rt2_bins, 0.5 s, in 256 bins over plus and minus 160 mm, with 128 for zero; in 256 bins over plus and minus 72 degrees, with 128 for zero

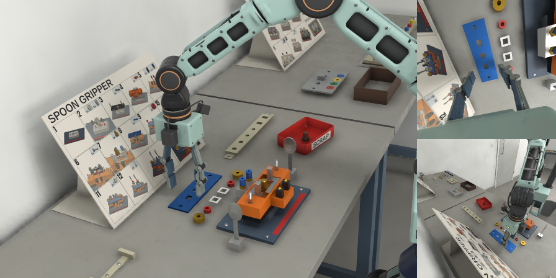R 612 67 51, 0 0 -100, -98 18 0, 68. Base. Camera 122 1139 814, 32 -82 -48, -94 -32 -8

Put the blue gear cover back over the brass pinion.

0 128 128 106 128 128 128 130 128 128 128
